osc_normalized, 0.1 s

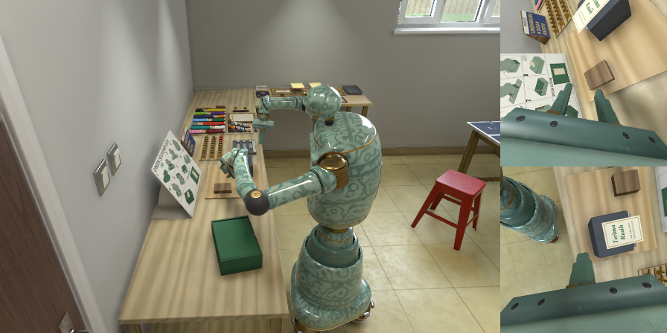R 416 -309 181, 8 35 -93, 97 17 15, 0. L 557 -5 162, 41 -58 -70, -65 36 -67, 43. Base. Camera 272 1344 990, 11 -86 -50, -99 -12 0

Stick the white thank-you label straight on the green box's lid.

[0.000, 0.000, 0.000, 0.000, 0.000, 0.000, 1.00, 0.011, -0.064, -0.005, -0.046, -0.071, -0.071, 0.22, 0.000, 0.000, 0.000]
